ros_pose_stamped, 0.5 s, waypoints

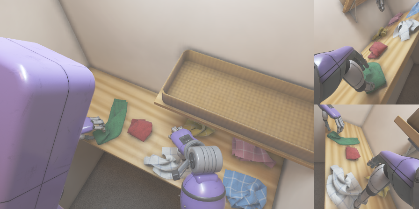R 380 -131 963, 0 0 -100, 65 76 0, 96, tips 15 -12 123, 21 106 124, 4 107 125, -13 107 122. L 335 219 851, 27 -19 -94, -78 53 -33, 43, tips 15 -17 124, 21 -76 125, 4 -76 125, -13 -77 122. Base. Camera 132 -212 1748, 42 26 -87, 44 -90 -5
right_pose: {position: {x: 0.3797, y: -0.1305, z: 0.9627}, orientation: {x: -0.344, y: -0.939, z: 0.000, w: 0.001}}
right_gripper: {position: 0.0960}
right_thumb: {thumb_x: 0.0151, thumb_y: -0.0121, thumb_z: 0.1231}
right_index: {index_x: 0.0210, index_y: 0.1060, index_z: 0.1241}
right_middle: {middle_x: 0.0040, middle_y: 0.1065, middle_z: 0.1253}
right_ring: {ring_x: -0.0125, ring_y: 0.1067, ring_z: 0.1216}
left_pose: {position: {x: 0.3352, y: 0.2185, z: 0.8513}, orientation: {x: -0.462, y: 0.871, z: -0.147, w: 0.077}}
left_gripper: {position: 0.0435}
left_thumb: {thumb_x: 0.0152, thumb_y: -0.0175, thumb_z: 0.1244}
left_index: {index_x: 0.0209, index_y: -0.0761, index_z: 0.1252}
left_middle: {middle_x: 0.0039, middle_y: -0.0758, middle_z: 0.1251}
left_ring: {ring_x: -0.0129, ring_y: -0.0767, ring_z: 0.1216}
base: {forward: 0.0000, left: 0.0000, turn_left: 0.000}

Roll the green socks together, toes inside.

right_pose: {position: {x: 0.3799, y: -0.1305, z: 0.9626}, orientation: {x: -0.344, y: -0.939, z: 0.000, w: 0.001}}
right_thumb: {thumb_x: 0.0149, thumb_y: -0.0120, thumb_z: 0.1231}
right_index: {index_x: 0.0211, index_y: 0.1056, index_z: 0.1243}
right_middle: {middle_x: 0.0039, middle_y: 0.1063, middle_z: 0.1253}
right_ring: {ring_x: -0.0126, ring_y: 0.1067, ring_z: 0.1216}
left_pose: {position: {x: 0.3346, y: 0.2201, z: 0.8210}, orientation: {x: -0.465, y: 0.868, z: -0.153, w: 0.083}}
left_gripper: {position: 0.0436}
left_thumb: {thumb_x: 0.0154, thumb_y: -0.0174, thumb_z: 0.1247}
left_index: {index_x: 0.0208, index_y: -0.0762, index_z: 0.1252}
left_ring: {ring_x: -0.0128, ring_y: -0.0769, ring_z: 0.1216}
base: {forward: 0.0000, left: 0.0001, turn_left: 0.000}
